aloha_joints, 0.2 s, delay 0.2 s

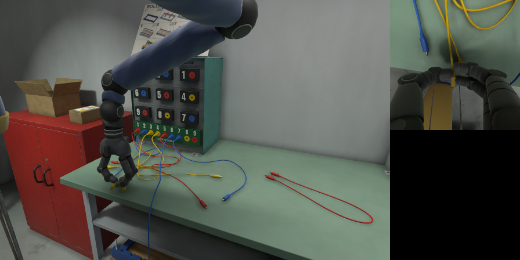R joints 83 23 -121 120 -65 -19 -94, 490 -62 28, -5 -3 -100, 14 -99 2, 0, tips 0 -14 159, 15 6 160, -15 11 160. Torso joints 854. Base. Camera -42 -608 464, 86 40 -31, 42 -91 1
[1.447, 0.401, -2.110, 2.092, -1.128, -0.332, -1.639, 0.00, 0.000, -0.014, 0.159, 0.015, 0.006, 0.160, -0.015, 0.011, 0.160, 0.854, 0.000, 0.000, 0.000]

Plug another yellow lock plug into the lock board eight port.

[1.457, 0.439, -1.993, 2.191, -1.220, -0.349, -0.928, 0.00, 0.000, -0.010, 0.157, 0.015, 0.004, 0.159, -0.015, 0.008, 0.159, 0.853, 0.000, 0.000, 0.000]
